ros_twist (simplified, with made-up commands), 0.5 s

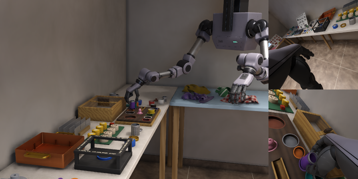R 632 -389 79, 0 0 -100, 92 -39 0, 31, tips 15 22 124, 23 70 125, 5 68 125, -12 43 56, -28 40 50. L 593 425 246, 0 0 -100, -100 0 0, 96, tips 15 12 123, 26 -105 124, 5 -106 125, -16 -106 122, -40 -102 103. Base. Camera 2035 1323 628, -63 -75 -20, -77 64 0

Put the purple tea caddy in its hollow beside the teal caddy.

right_twist: {linear: {x: -0.002, y: -0.002, z: -0.007}, angular: {x: 0.00, y: 0.00, z: 0.00}}
right_gripper: {position: 0.017}
right_thumb: {thumb_x: 0.000, thumb_y: 0.000, thumb_z: 0.000}
right_index: {index_x: 0.000, index_y: 0.000, index_z: 0.000}
right_middle: {middle_x: 0.000, middle_y: 0.000, middle_z: 0.000}
right_ring: {ring_x: 0.000, ring_y: 0.000, ring_z: 0.000}
right_little: {little_x: 0.000, little_y: 0.000, little_z: 0.000}
left_twist: {linear: {x: 0.000, y: 0.000, z: 0.000}, angular: {x: 0.00, y: 0.00, z: 0.00}}
left_gripper: {position: 0.096}
left_thumb: {thumb_x: 0.000, thumb_y: 0.000, thumb_z: 0.000}
left_index: {index_x: 0.000, index_y: 0.000, index_z: 0.000}
left_middle: {middle_x: 0.000, middle_y: 0.000, middle_z: 0.000}
left_ring: {ring_x: 0.000, ring_y: 0.000, ring_z: 0.000}
left_little: {little_x: 0.000, little_y: 0.000, little_z: 0.000}
cmd_vel: {linear: {x: 0.000, y: 0.000}, angular: {z: 0.000}}
